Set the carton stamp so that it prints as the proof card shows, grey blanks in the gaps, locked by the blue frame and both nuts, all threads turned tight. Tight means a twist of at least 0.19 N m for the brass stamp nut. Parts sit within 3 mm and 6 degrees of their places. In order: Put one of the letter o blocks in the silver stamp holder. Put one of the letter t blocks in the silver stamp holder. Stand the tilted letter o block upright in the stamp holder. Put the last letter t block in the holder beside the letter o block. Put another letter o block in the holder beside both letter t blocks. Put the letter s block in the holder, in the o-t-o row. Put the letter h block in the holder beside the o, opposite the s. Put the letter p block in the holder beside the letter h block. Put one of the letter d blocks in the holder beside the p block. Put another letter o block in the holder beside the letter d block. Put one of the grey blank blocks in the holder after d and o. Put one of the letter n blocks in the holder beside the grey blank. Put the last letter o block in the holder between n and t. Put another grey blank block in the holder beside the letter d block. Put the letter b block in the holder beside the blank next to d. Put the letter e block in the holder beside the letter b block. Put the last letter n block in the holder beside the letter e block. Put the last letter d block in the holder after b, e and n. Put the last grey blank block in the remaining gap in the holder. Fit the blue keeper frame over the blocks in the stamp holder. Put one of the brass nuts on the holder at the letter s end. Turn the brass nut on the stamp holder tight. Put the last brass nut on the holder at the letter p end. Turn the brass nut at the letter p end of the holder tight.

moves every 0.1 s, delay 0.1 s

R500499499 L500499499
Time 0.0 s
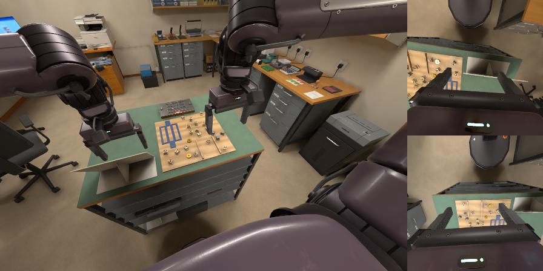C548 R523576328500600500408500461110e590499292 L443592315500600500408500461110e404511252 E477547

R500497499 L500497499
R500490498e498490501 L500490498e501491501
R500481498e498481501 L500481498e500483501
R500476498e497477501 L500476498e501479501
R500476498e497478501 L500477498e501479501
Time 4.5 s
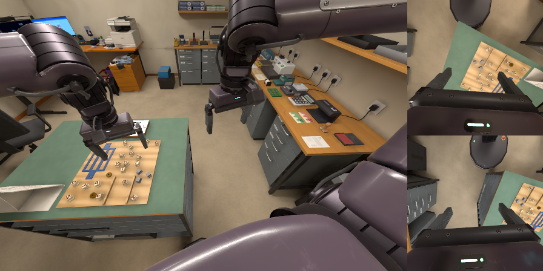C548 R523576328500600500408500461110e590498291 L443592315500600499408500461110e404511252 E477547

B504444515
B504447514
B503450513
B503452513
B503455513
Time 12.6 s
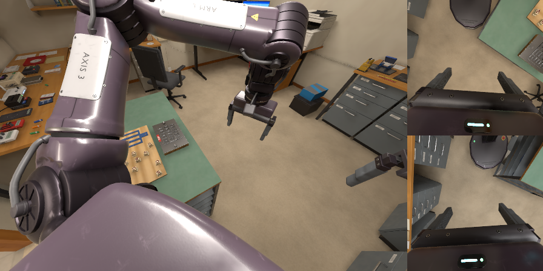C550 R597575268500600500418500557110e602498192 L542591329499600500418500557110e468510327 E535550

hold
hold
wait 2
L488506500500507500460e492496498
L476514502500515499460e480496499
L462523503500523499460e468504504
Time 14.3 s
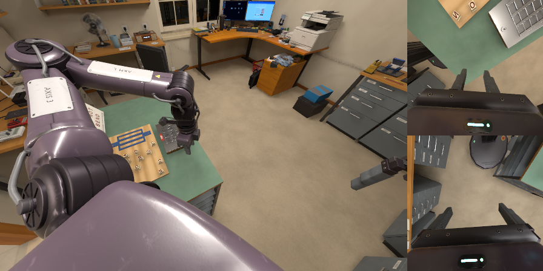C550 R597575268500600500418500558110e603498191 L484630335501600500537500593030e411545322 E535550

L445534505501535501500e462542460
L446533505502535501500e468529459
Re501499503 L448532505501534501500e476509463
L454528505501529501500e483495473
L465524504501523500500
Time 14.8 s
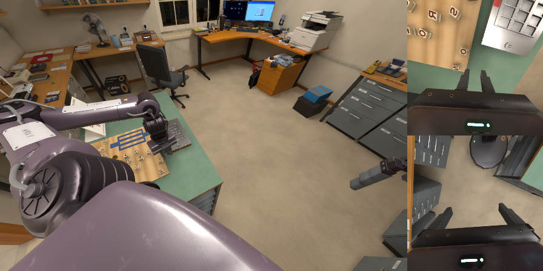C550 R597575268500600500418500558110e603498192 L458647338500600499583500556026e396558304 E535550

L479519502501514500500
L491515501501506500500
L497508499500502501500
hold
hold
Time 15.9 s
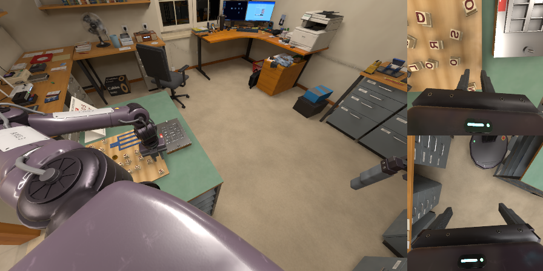C550 R597575268500600500418500558110e603498192 L447656340500600500594500535026e394557299 E535550

hold
L500499498
hold
L494497498
L484495498
L474493497
L468492497501499500500
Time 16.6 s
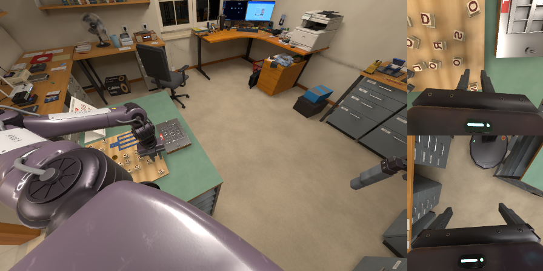C550 R597575268500600500418500558110e603498191 L442655339500600500594500535026e391557293 E535550

L471497498
L483505498500499500500
L494507499
hold
L500500499
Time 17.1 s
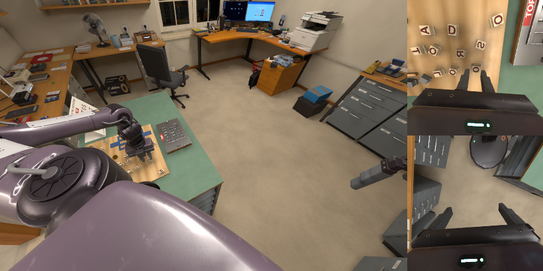C550 R597575268500600500418500558110e603498192 L433656339500600500593500536026e389556287 E535550

hold
hold
hold
L501507499e502503505
L502514500e502502508
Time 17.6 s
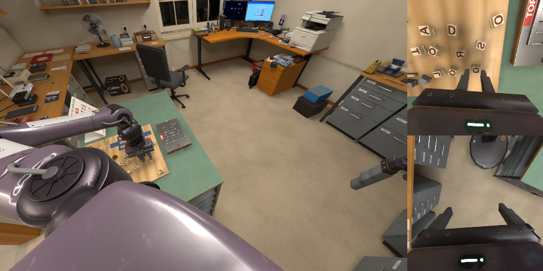C550 R597575268500600500418500558110e603498192 L433656339500600500593500537026e389557288 E535550

L502514500e502500508
L501511499e501501505
L500506499e500500503
hold
L500499498
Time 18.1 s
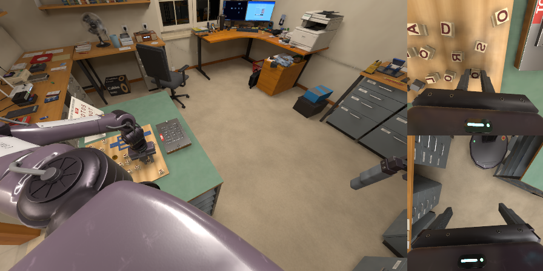C550 R597575268500600500418500558110e603498192 L433663339500600500593500536026e390557290 E535550

L500499498500500500487
hold
hold
hold
hold
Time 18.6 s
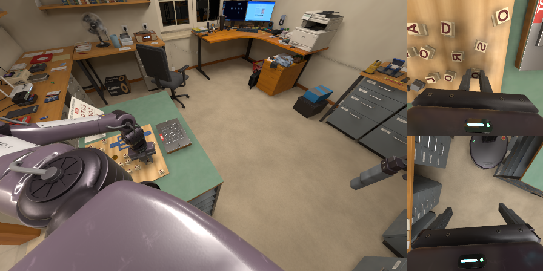C550 R597575268500600500418500558110e603498192 L433663339500600500593500536019e390557290 E535550

hold
L501499499500500500492
hold
L500499499
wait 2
L500489499
L501478499
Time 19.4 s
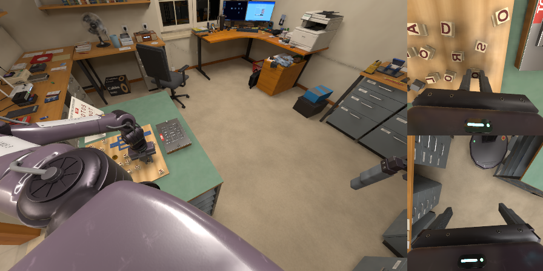C550 R597575268500600500418500558110e603498192 L433662339500600500593500536018e390557290 E535550

L502471502
L503470509
L508478526500498500500
L513487543500497500500
L517493552500497500500
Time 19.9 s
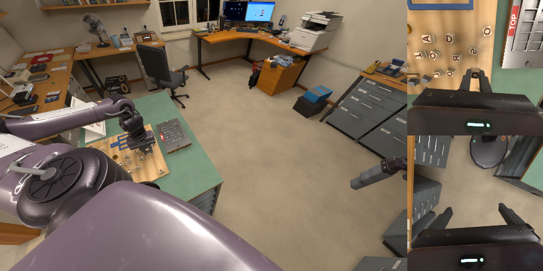C550 R597575268500600500418500558110e603498193 L436649351501600500592500539018e393556297 E535550

L518495555500497500500
L517495554501496500500
L516494551501496500500
L514495542501497501500
L511498534501498501500
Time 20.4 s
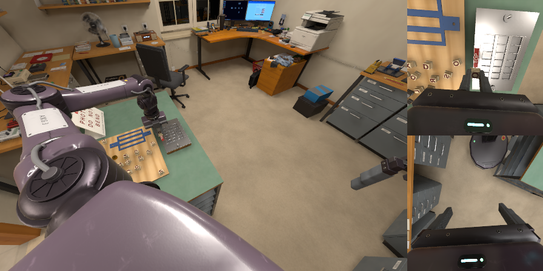C550 R597575267500600500418500558110e603498191 L445647379500600500589500545018e408554319 E535550

L507503521
L503507509
L500505502
hold
hold
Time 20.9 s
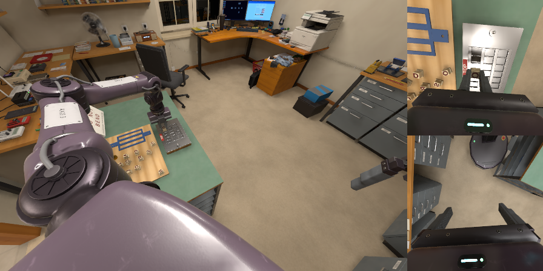C550 R597575267500600500418500558110e603498191 L447649385500600500589500545018e413555324 E535550

hold
hold
L501503499500499500500
L501507499
L501509498
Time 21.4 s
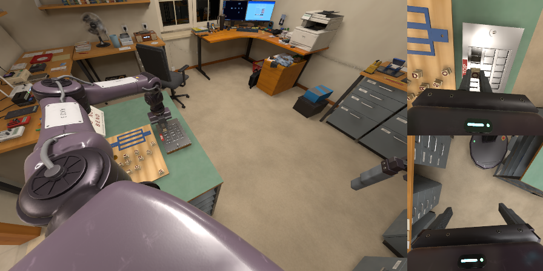C550 R597575268500600500418500558110e603498191 L447651385500600500589500546018e414555324 E535550

L501508498
L500508498
L500508499
L500508499e505499504
L500507498
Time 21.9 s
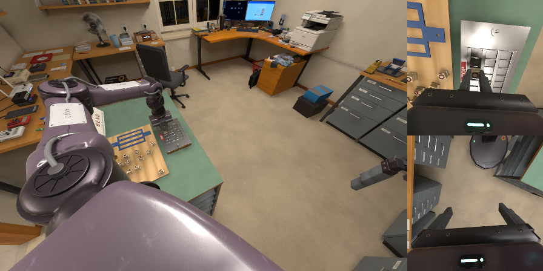C550 R597575267500600500418500558110e603498191 L447656385500600500589500546018e415556325 E535550

L500504500
L499503499
hold
L499503500
hold
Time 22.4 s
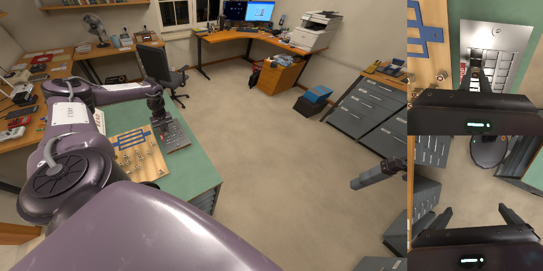C550 R597575268500600500418500558110e603498192 L447657386500600500589500546018e416556327 E535550

hold
L500500500
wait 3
L500499499
hold
hold
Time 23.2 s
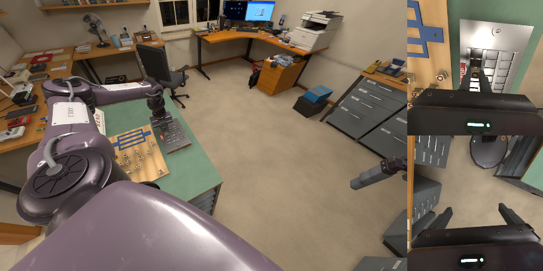C550 R597575268500600500418500558110e603498192 L447657386500600500589500546018e416556326 E535550

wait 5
L500499499500500500510
L500499499500500500508
hold
hold
hold
hold
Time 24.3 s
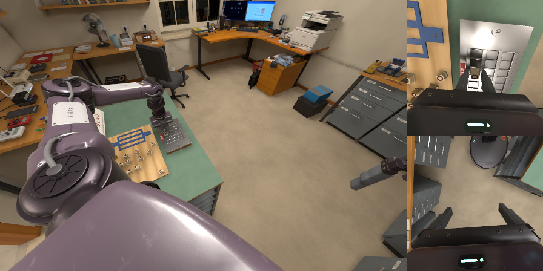C550 R597575268500600500418500558110e603498191 L447657385500600500589500546027e416556326 E535550

L500497498
L500490498
L499481498
L492476492
L484476483500499500500
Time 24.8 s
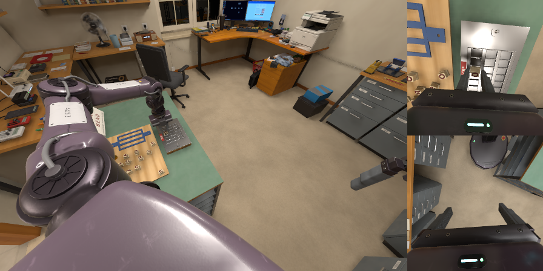C550 R597575267500600500418500558110e603498191 L447652385500600500589500546026e412554323 E535550

L471487470500498500500
L460499459500497500500
L455505453500497500500
L455505452500497500500
L456505453500497500500e475503449
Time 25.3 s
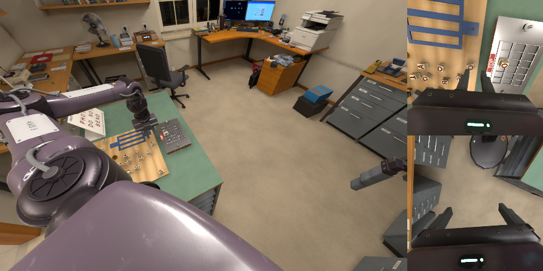C550 R597575267500600500418500558110e603498191 L428649366500600500587500550026e395555301 E535550

L456506453500497500500e479504447
L457506454500497500500e484503447
L457505455500497500500
L462505460500498500500
L469506468500498500500
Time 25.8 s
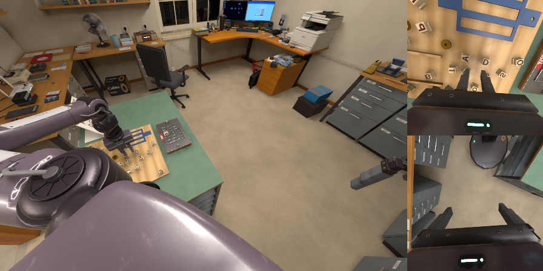C550 R597575268500600500418500558110e603498192 L404652342500600501584500555026e387554273 E535550

L481509479e499500484
L491511490e500504495
L497508497
hold
hold
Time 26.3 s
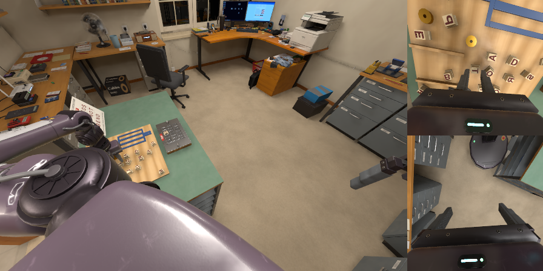C550 R598575268500600500418500558110e603498192 L396657335500600500583500556026e387555268 E535550

hold
L501505497500499500500
L501512497500498500500
L501514499500498500500
L500511499
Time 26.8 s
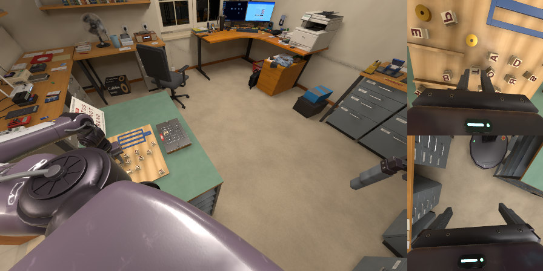C550 R598575268500600500418500558110e603498192 L396659334500600500582500557026e386555269 E535550

L501505499
hold
hold
L500499498500500500487
hold
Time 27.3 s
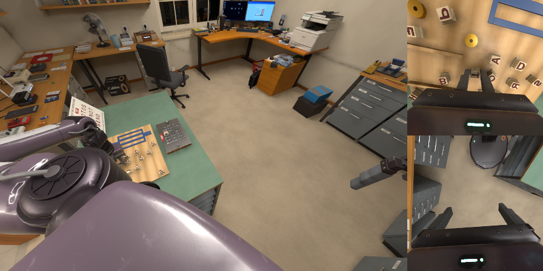C550 R598575268500600500418500558110e603498192 L397663334500600500582500558026e387556271 E535550

hold
hold
L500499499
hold
hold
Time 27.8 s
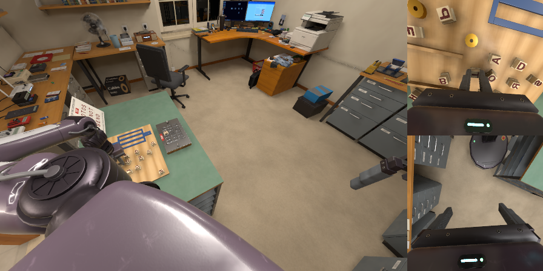C550 R598575268500600500418500558110e603498192 L396663334500600500582500558018e387556271 E535550

L500499499500500500492
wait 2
L500488499
L501477499501499500500e499497491
L504470500500495500500e500500492
L508469505500488500500e499494500
Re500500502 L517480514500473500500e501485518
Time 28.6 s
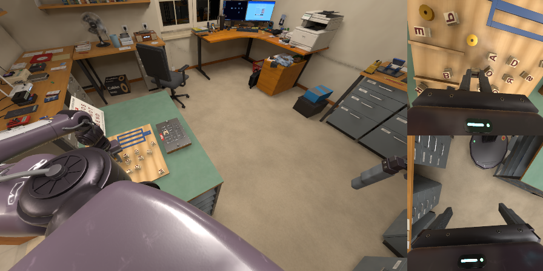C550 R598575268500600500418500558110e604498192 L398653335500600500578499563018e387554268 E535550

L525493521499460500500e502492530
L530497526500453500500e504501532
L531498526500450500500e506503533
L531498524500450500500e506503533
L530498524500450499500e508506534
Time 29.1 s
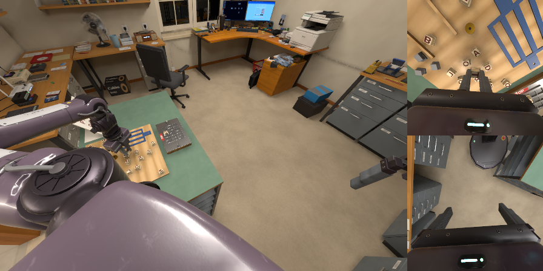C550 R597575268500600500418500558110e603498192 L412649347500600500509500600018e389552285 E535550

L530498525500450499500
L530498525500450500500
L531498526500450500500
L531498526500450500500
L531498525500450500500
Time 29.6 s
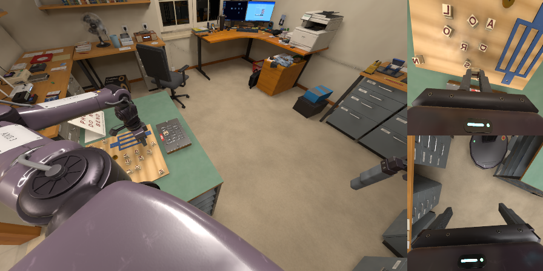C550 R597575268500600500418500558110e603498192 L429649362500600500425500566018e396554303 E535550

L530498525501451500500
L530498525501451500500
L529498523500452499500
L525498520500458499500
L520500516500467500500
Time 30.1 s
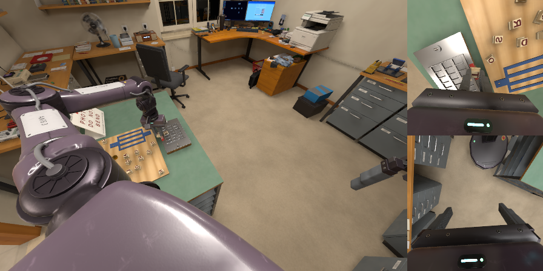C550 R597575268500600500418500558110e603498191 L443648375500600500401500489018e405555316 E535550

L513504510500479500500e515500515
L506508504501489500500e509499509
L502505501501495500500
hold
L500499498
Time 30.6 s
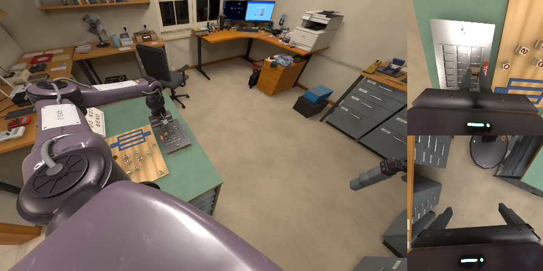C550 R597575267500600500418500558110e603498191 L449651380500600500411500454018e411555322 E535550

hold
hold
L501503499
L501508499
L500510498
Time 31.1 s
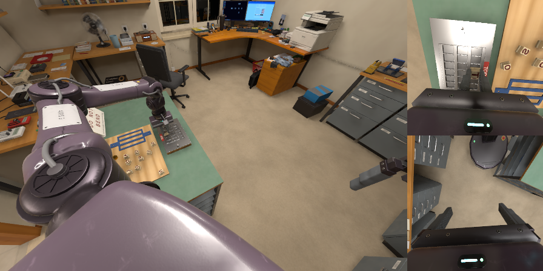C550 R597575268500600500418500558110e603498191 L450653381500600500411500454018e412556323 E535550

L500509498
L500508499
L500507499
L500507499
L499507500
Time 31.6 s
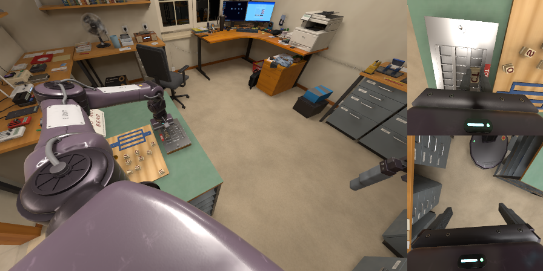C550 R597575268500600500418500558110e603498192 L450657381500600501411500454018e413556324 E535550

L498507501
L498508501
hold
hold
hold
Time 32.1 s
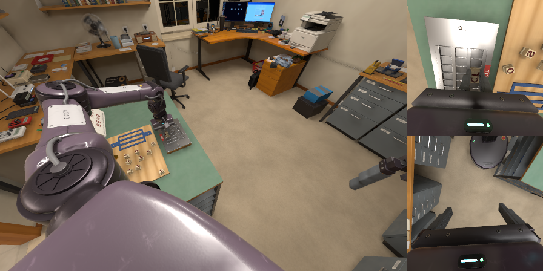C550 R597575268500600500418500558110e603498193 L450657382500600500411500454018e413557326 E535550

hold
hold
hold
hold
hold
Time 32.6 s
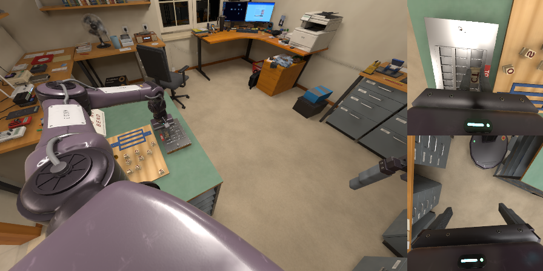C550 R597575268500600500418500558110e603498193 L450657381500600500411500454018e413557326 E535550

hold
hold
L499501501
L499496500
L498496501
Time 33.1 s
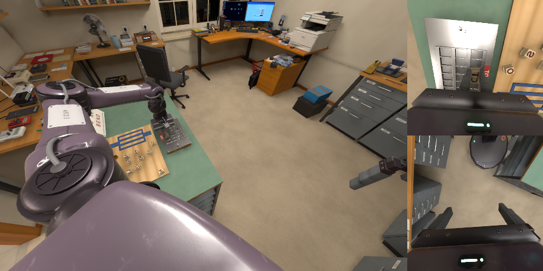C550 R597575268500600500418500558110e603498192 L450656381500600500411500454018e413556324 E535550

L498497501
L499500500
L499502500
L499504500
L499504500
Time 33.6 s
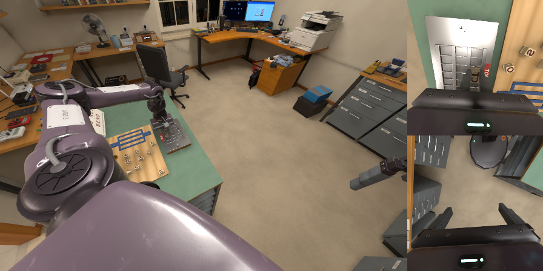C550 R597575268500600500418500558110e603498192 L449656381500600500411500454018e413556324 E535550

L499505500500499500500
L499506500
L498507500
hold
L497506502
